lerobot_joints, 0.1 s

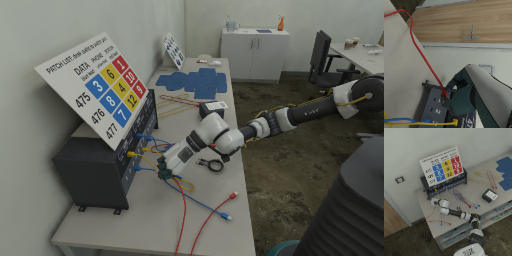R joints 10 49 106 25 -59 -30, 526 -511 162, 35 -63 -70, 87 49 0, 2, tips 15 35 124, 16 59 125, 7 45 62, -10 43 56, -22 42 51. Torso joints 376. Base. Camera 745 -70 683, -50 -64 -58, -79 61 0
{"j1.pos": 9.6, "j2.pos": 48.5, "j3.pos": 106.0, "j4.pos": 25.1, "j5.pos": -58.7, "j6.pos": -29.6, "grip.pos": 2, "thumb_x.pos": 15.2, "thumb_y.pos": 35.0, "thumb_z.pos": 123.6, "index_x.pos": 16.1, "index_y.pos": 59.2, "index_z.pos": 125.1, "middle_x.pos": 6.8, "middle_y.pos": 45.0, "middle_z.pos": 62.1, "ring_x.pos": -10.2, "ring_y.pos": 42.9, "ring_z.pos": 56.1, "little_x.pos": -21.9, "little_y.pos": 41.5, "little_z.pos": 50.9, "t1.pos": 376.5, "forward.pos": 0.0, "left.pos": 0.0, "turn_left.pos": 0.0}

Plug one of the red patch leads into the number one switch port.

{"j1.pos": 9.4, "j2.pos": 49.8, "j3.pos": 103.6, "j4.pos": 29.4, "j5.pos": -55.0, "j6.pos": -33.6, "grip.pos": 0, "thumb_x.pos": 16.3, "thumb_y.pos": 44.7, "thumb_z.pos": 120.7, "index_x.pos": 17.8, "index_y.pos": 49.3, "index_z.pos": 121.9, "middle_x.pos": 6.8, "middle_y.pos": 45.1, "middle_z.pos": 62.1, "ring_x.pos": -10.3, "ring_y.pos": 43.2, "ring_z.pos": 56.0, "little_x.pos": -21.4, "little_y.pos": 41.5, "little_z.pos": 50.8, "t1.pos": 376.5, "forward.pos": 0.0, "left.pos": 0.0, "turn_left.pos": 0.0}
